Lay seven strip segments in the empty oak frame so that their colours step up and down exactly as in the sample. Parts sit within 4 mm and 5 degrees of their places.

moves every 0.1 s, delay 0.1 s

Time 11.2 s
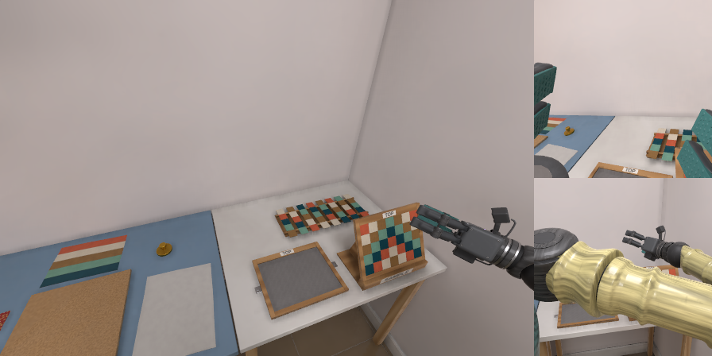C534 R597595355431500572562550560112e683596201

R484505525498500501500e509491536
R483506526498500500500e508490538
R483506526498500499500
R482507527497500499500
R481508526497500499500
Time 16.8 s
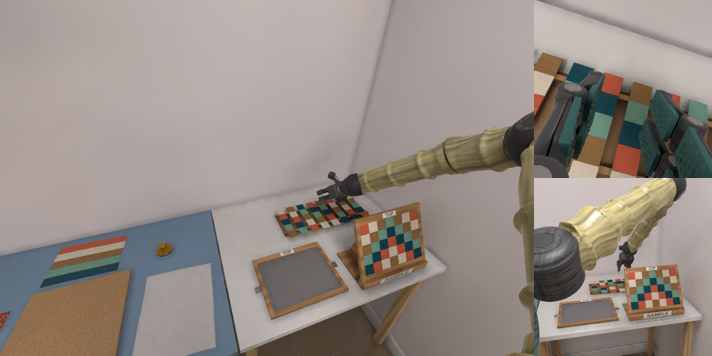C534 R574664459476572565594500534045e624540341

R538528518492502496500
R533518516493502496500
R526513512494502497500
R517506507496501498500
R509503503498501498500
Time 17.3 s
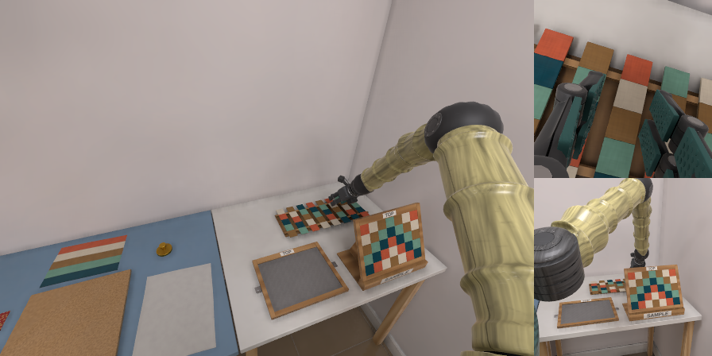C534 R593679469481582554595501532045e595544356

R504500501499501499500
hold
hold
R498509501
R497517503
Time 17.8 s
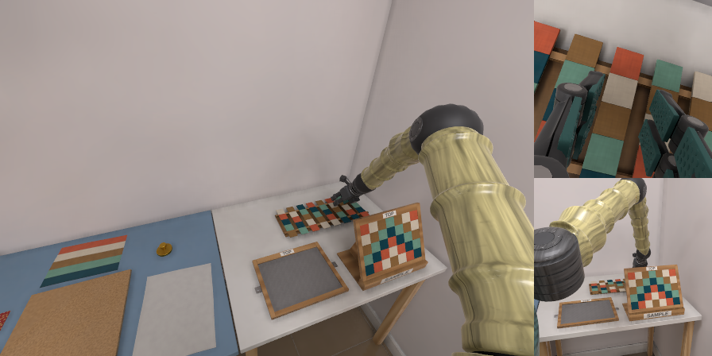C534 R594680470482583553595500531045e593545357

R496520503
R497515504
R498511502
R499508501
hold
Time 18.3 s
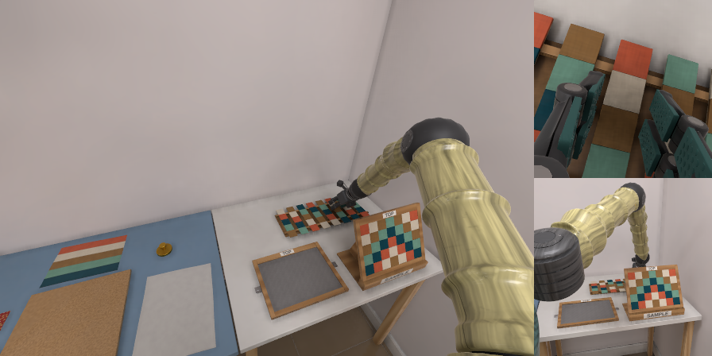C534 R593688471482583553595500531045e592552359

hold
R499500500501500500487
hold
hold
hold
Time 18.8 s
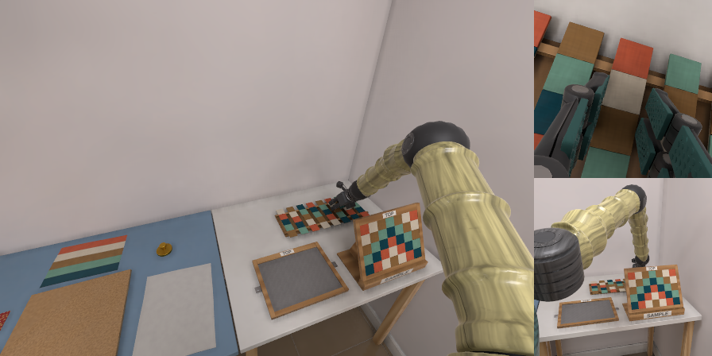C534 R593689472482582554595500531037e593553359

hold
R500499499500500500493
R500499499500500500504
hold
hold
hold
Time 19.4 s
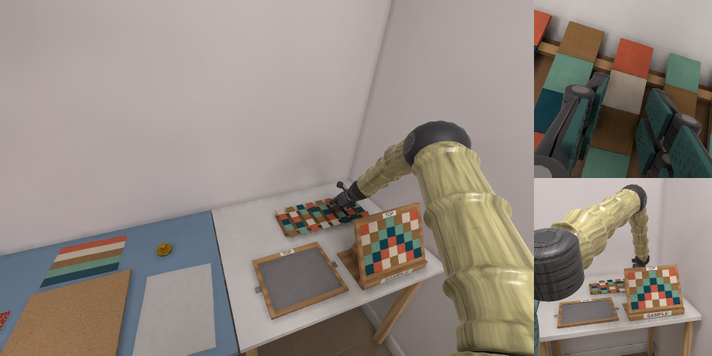C534 R593689472482583554595500531037e593553359

hold
hold
hold
R499499500
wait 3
R500495500
R499489499
R494482496
R487477490
R475477480
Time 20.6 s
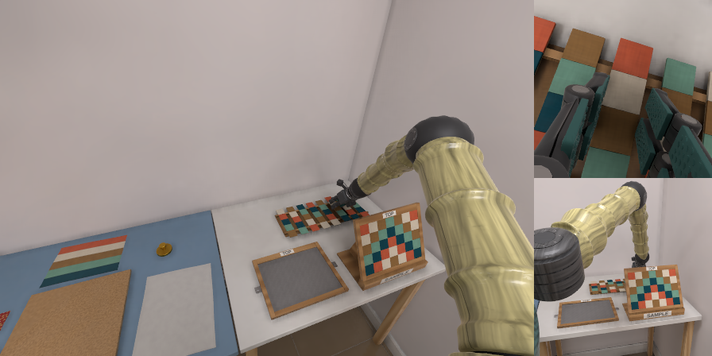C534 R591685471482582554595500531037e593549358

R463481470
R453488461
R448495456
R447499454e524490487
R448501453e522497490
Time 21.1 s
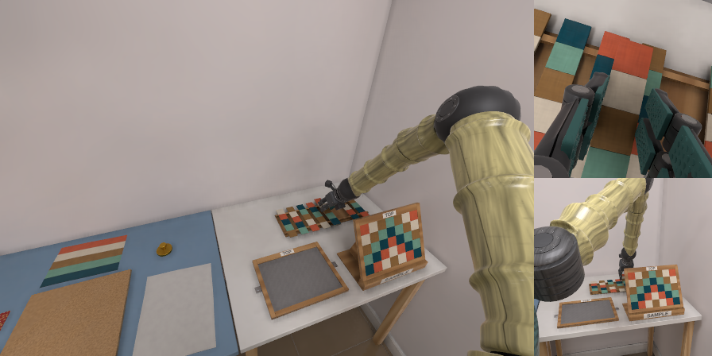C534 R571676454483582554595499530037e601534351

R449501452499499500500e524503491
R451501450e519506494
R454501449e515507496
R455500448e511507498
R457500446e507508500
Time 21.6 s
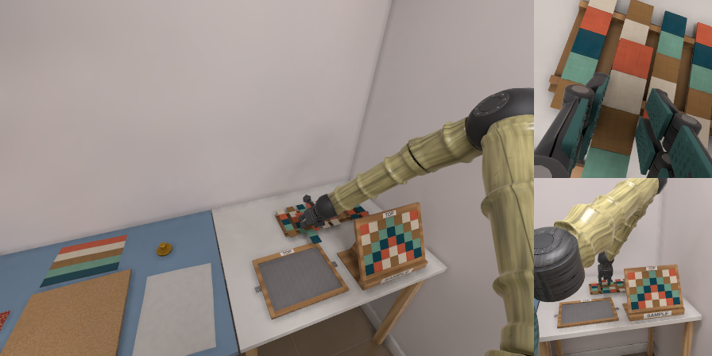C534 R544676427483583554595499531037e612535347

R459501444e502508502
R461501443e498508504
R463501442e494508506
R465500441e490509508
R467501442499499500500e486510510
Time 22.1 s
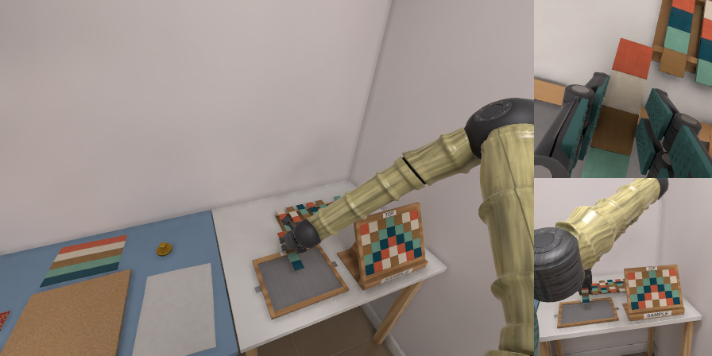C534 R523676396483583554595499531037e612539348

R471501449e485509510
R477501458e484509509
R485501473e488506507
R492500487e494502504
Re498501501
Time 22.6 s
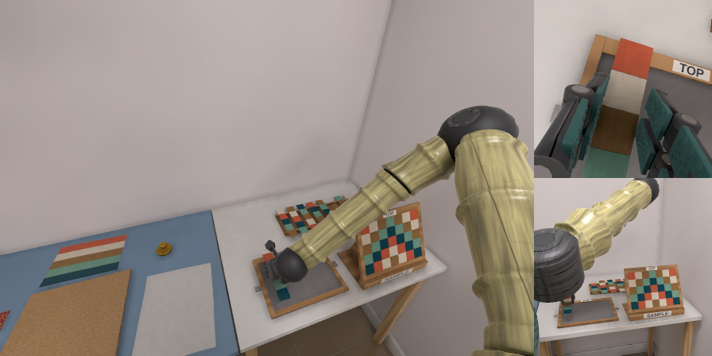C534 R509676371483583553595500532037e605544353

R500500499
hold
hold
R499509500499500501500
R498517500499500503500
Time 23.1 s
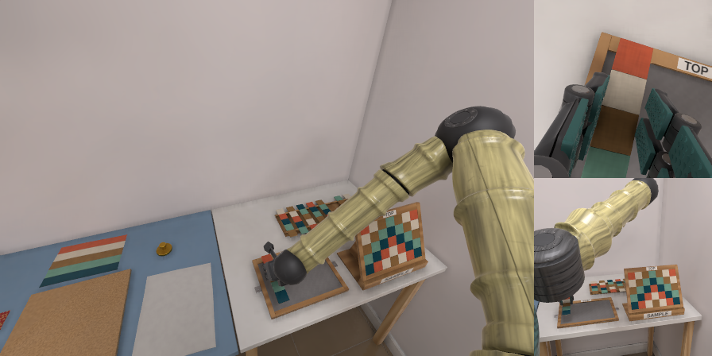C534 R508676370482583553595500532037e604544353

R498520500498499503500
R498519500498499503500
R497516500497500503500
R497512501496500503500
R498507501e500503501
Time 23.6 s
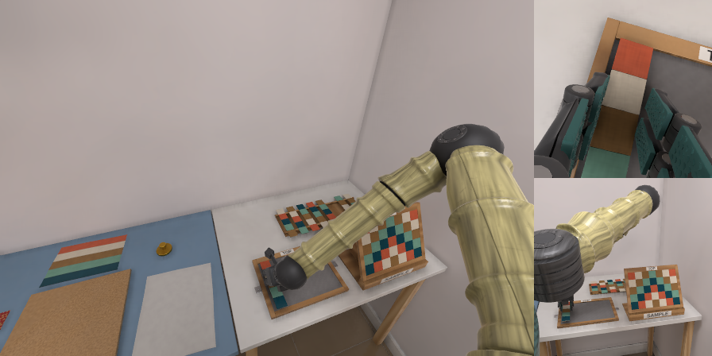C534 R507686370478584549595506532037e606554355

R498504502500500501500e500504501
R497502503501500501500e499504501
R498502504501500501500
R499501502502500501500
R500501500502500501510
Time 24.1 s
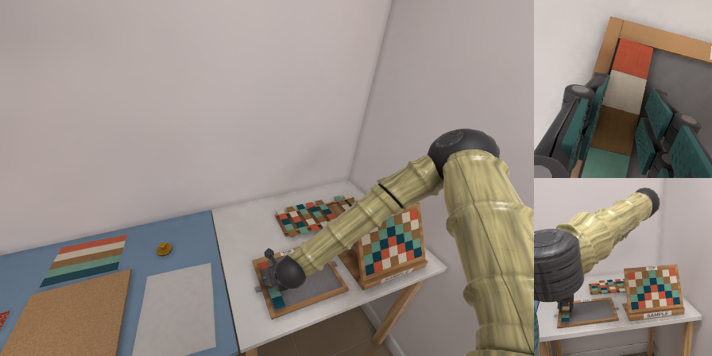C534 R506689372476584548594509532037e606556355

R500501500502500500508
hold
R499500499500500500500
hold
R499500499
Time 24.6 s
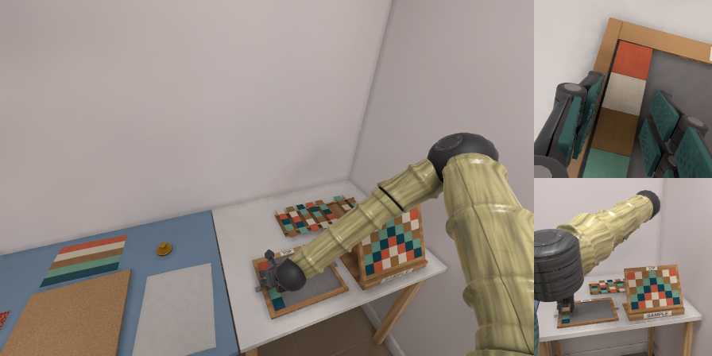C534 R506689372475583550594509532045e607558355

R497501499
R495501498
R494500498
hold
hold
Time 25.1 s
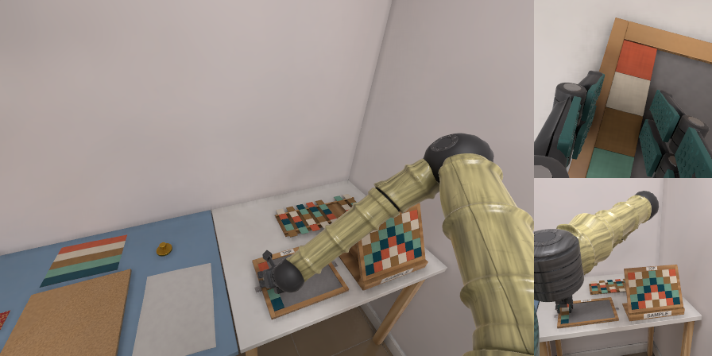C534 R504689371476583550594508532046e605559356

R500499499
R502498500
R502494500
R501490502
R500484507
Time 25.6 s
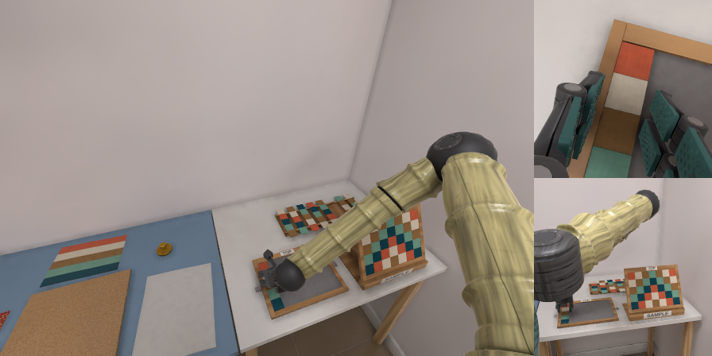C534 R505688371475583550594509532045e606558355

R501480515501500500500
R503481532502500500500
R505485549502501500500e498479496
R508491561503501500500e495484498
R511496566504500499500
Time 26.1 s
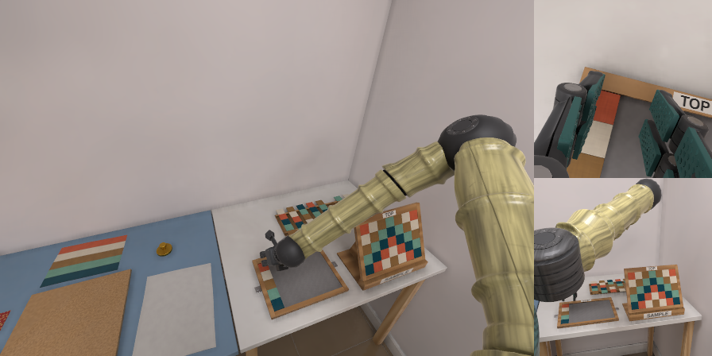C534 R507679389476582552595508532045e607548353

R516499565504500499500
R520499562503501500500
R526499558503501500500
R531499555503500499500
R537500551503500499500e504499498
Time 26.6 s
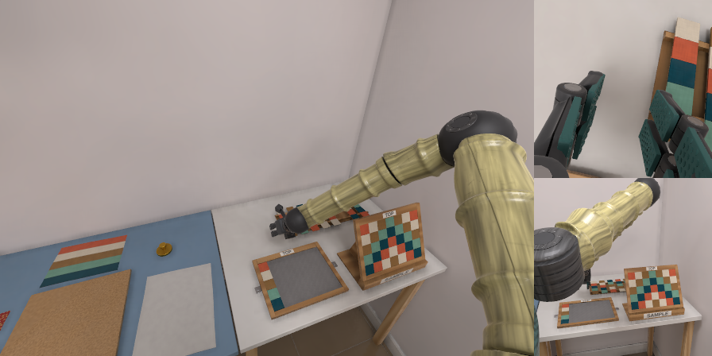C534 R518678423477579557595505532045e606546353

R543500547503501499500
R548500542
R553499539502500499500
R557500536
R559500533501501498500
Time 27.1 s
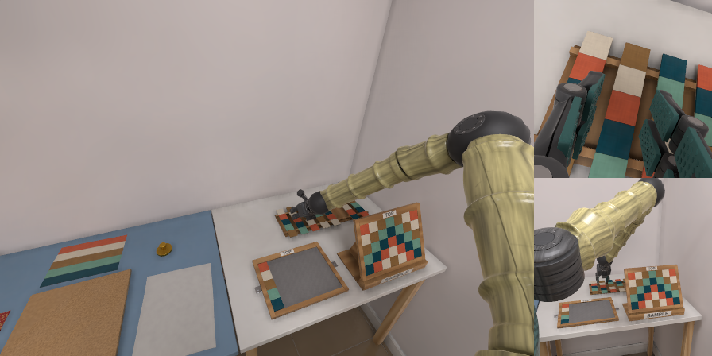C534 R543678447478577560595502532045e610546351

R554500528501501498500
R544500522
R529500513
R514499506
R504499502
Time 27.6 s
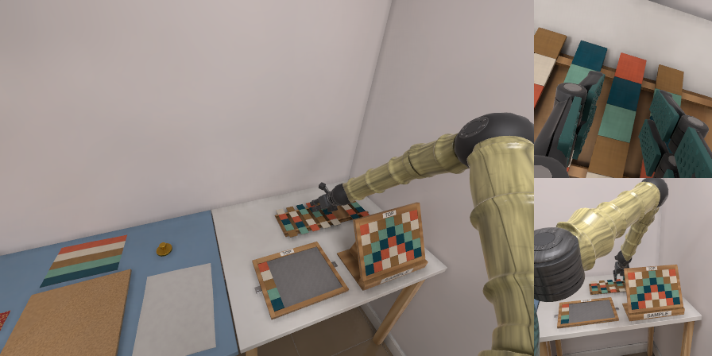C534 R567679459479577561595501531045e613546350

R500499500
hold
hold
R498509502
R496517504
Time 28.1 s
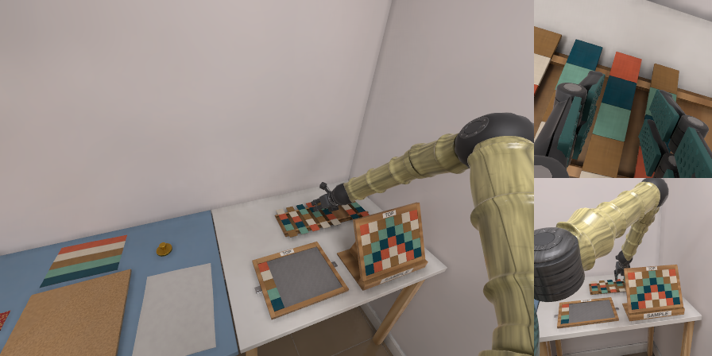C534 R567679460480576561595500531045e613546350

R496519505
R498515505501501499500
R498511503
R499507502500500500500
R499505501
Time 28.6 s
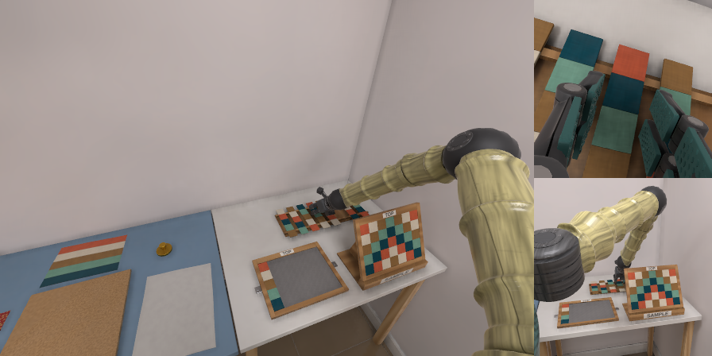C534 R566687462481576562595500530045e612554352

R499502500
hold
R500498499500500500487
R500499499
hold
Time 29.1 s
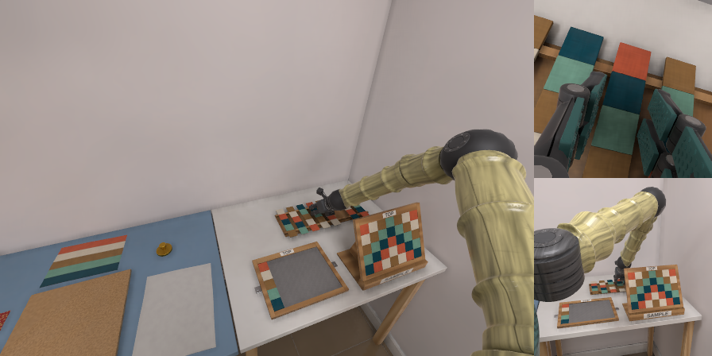C534 R566688462480577561595500531037e611555353

hold
hold
R500500500500500500493
R500500500500500500504
hold
hold
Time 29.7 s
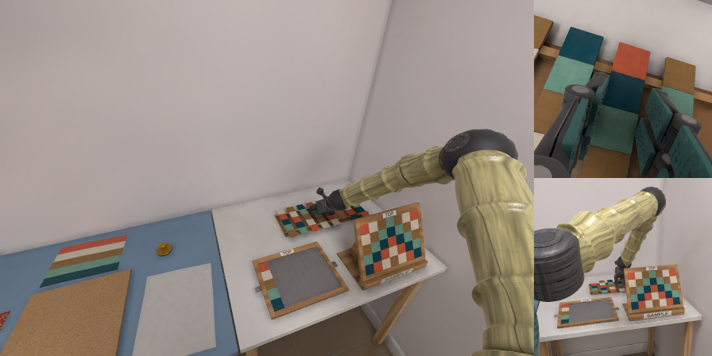C534 R566688462480577561595500531037e612555353

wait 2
R499496500
R499491500
R498484497500498500500
R494480492500494500500
R489480483500486500500
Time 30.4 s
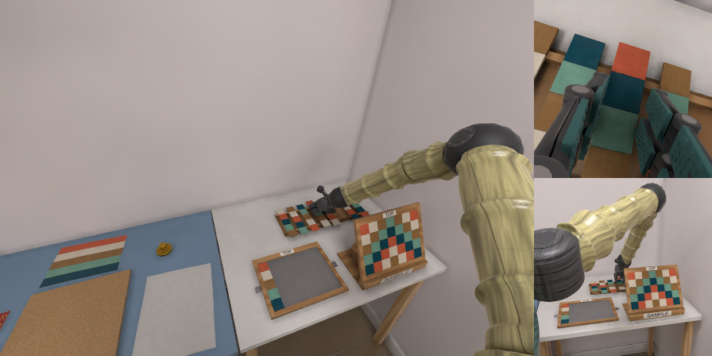C534 R565684461479577561594500533037e612552352

R484486474500477500500
R480492469500469500500
R478498465499463500500e511497493
R477500462499461500500e507500496
R477500461499460500500e501503501
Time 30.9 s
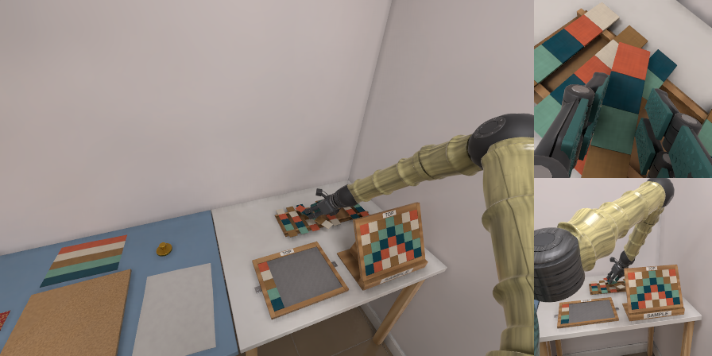C534 R556678446452577543565499576037e618545347

R477500461498460500500
R478500461498460500500
R478501461499460500500
R478500462499460500500
R478500461499460500500
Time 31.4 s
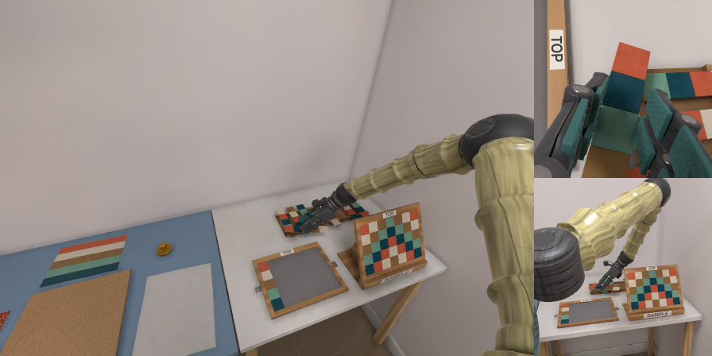C534 R544678424436577499497499600037e615546349

R478500462499459500500
R479500462499459500500e471504513
R480500462499460499500e467502513
R480500462499460499500e465500512
R480500462499460500500e460498512
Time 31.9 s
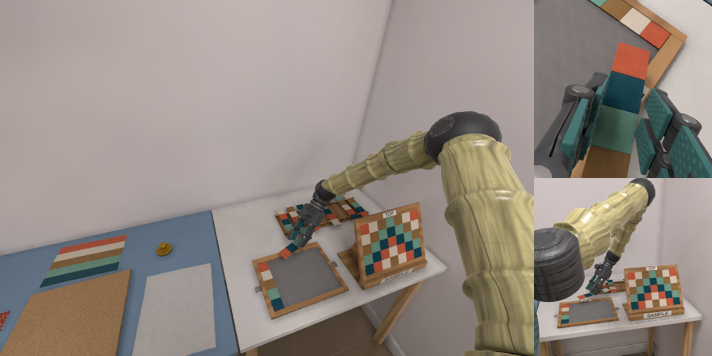C534 R532678401458577452424499565037e598547356

R480500463499460500500e457496511
R480501463499460499500e455495509
R480503464499460499500
R481506465499461499500
R483507470500466499500
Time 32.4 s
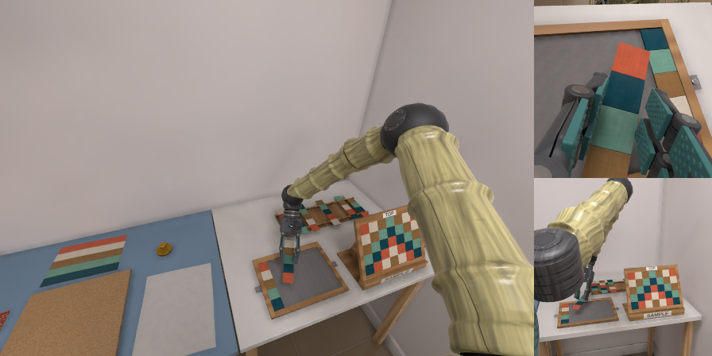C534 R523679383497577436400500504037e579544360

R486507476500472500500
R491505484500482500500
R496503492500491500500
R498500498
R499500499
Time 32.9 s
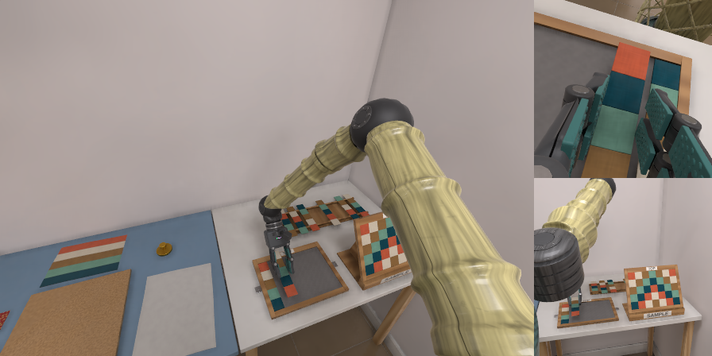C534 R518682374520577439405500468037e562542361

hold
hold
R498506497500500503500e508507502
R497511494500499506500
R497512493501500507500
R497510495501501506500
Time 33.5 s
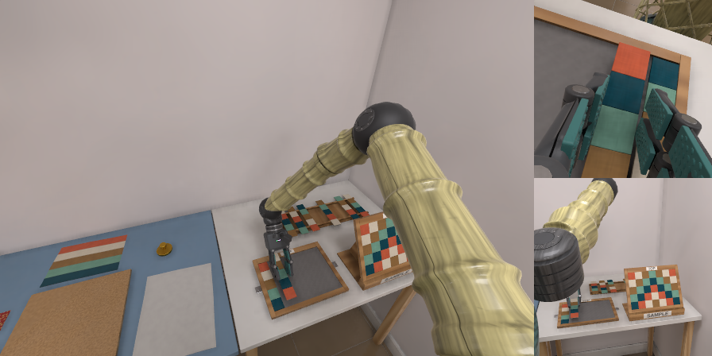C534 R517685373518578439406496467037e565545362

R498507495
R499505496
R500503496
R501502495499500500500
R501501497498499499500
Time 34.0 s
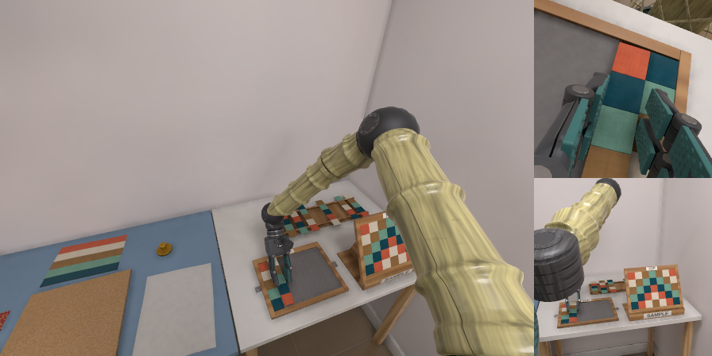C534 R516689370513579440406491468037e567547362

R500502500497499499510
R499502500497500499508
hold
hold
hold
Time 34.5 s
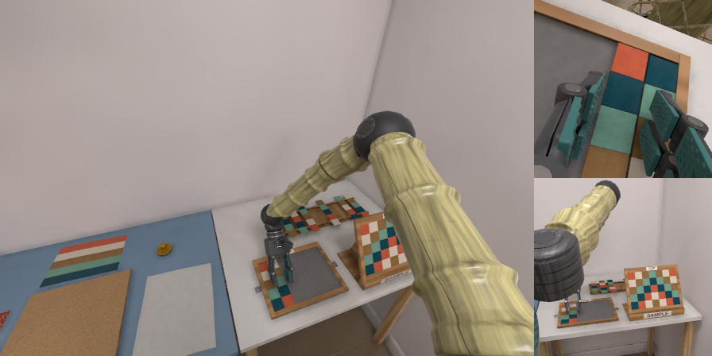C534 R516690369514576437406491468045e566549363

R499500500
R497501500
R495501499
R494500498
hold
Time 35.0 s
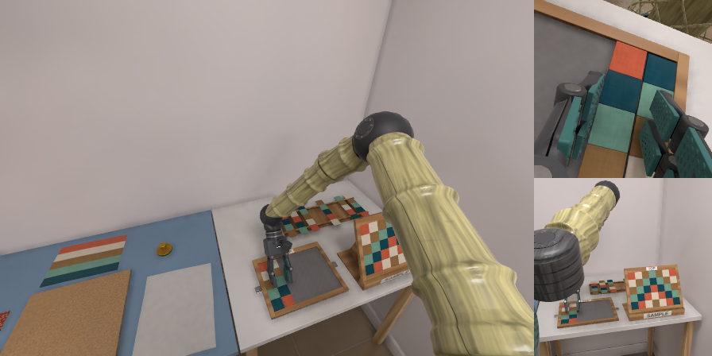C534 R515690369514576437406491468045e565549363

hold
R500499500
R501498500
R501494500
R501490501
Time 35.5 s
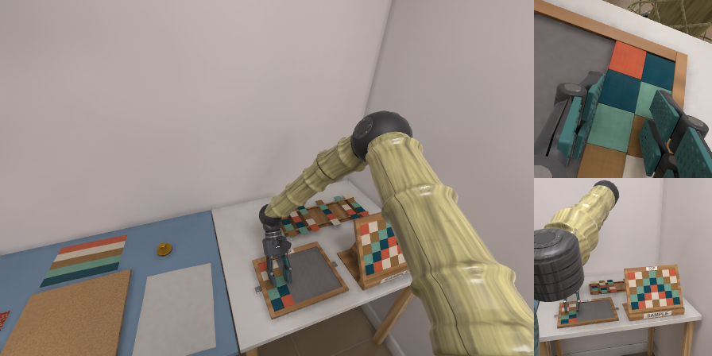C534 R515689369514576437406491468045e565549363

R503484503500502500500
R505480507501506500500e516486495
R511480516501514500500e528490495
R518484525501523500500
R523491533501531499500
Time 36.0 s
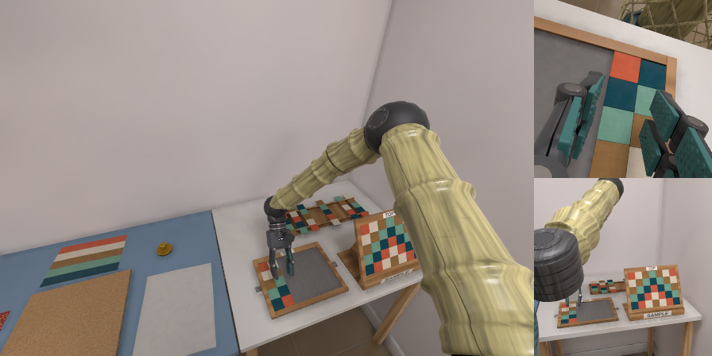C534 R518681373508577437403492478045e573543361

R525497536501536499500
R525499537501539499500e548507491
R525500537501539499500
R526501538501539499500
R525501540501539499500
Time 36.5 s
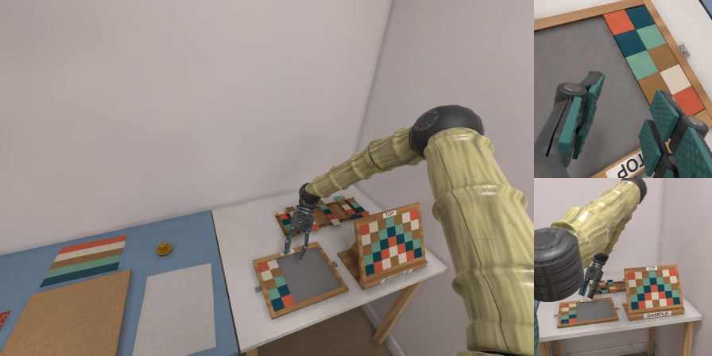C534 R532678395465578449413494550045e599545355

R525500540501539498500
R526500540501540498500
R526500541501540498500e529500487
R526500541500539498500e524499488
R526499542500539499500e517497491
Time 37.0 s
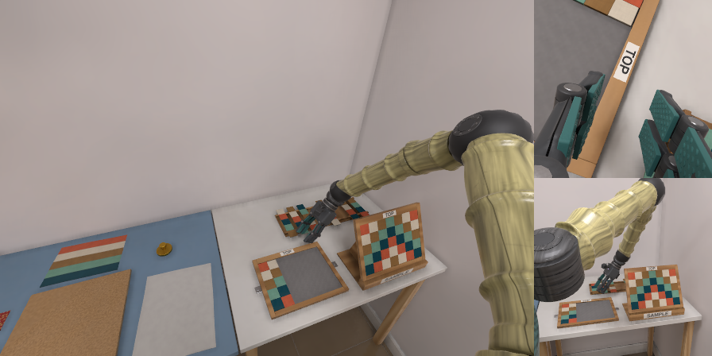C534 R545678415443580481463496593045e612545350

R527499542501540499500e512495493
R527500541500540498500e506494495
R528500541500539498500
R529500543500539498500
R529500543499540499500
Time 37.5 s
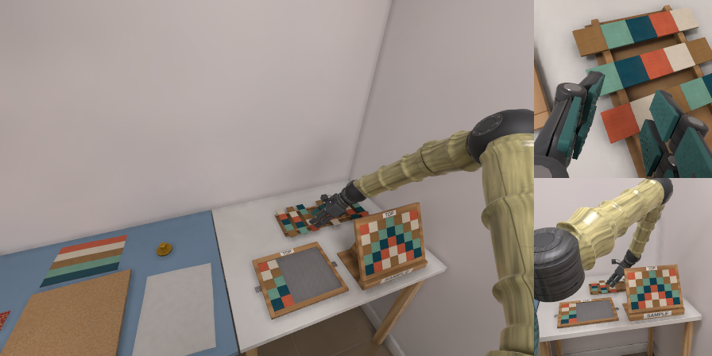C534 R561678438446581522535498593045e617543347

R529499542499540499500
R529499540500538499500
R525499535500534499500
R521500528500528499500
R512500518500518499500
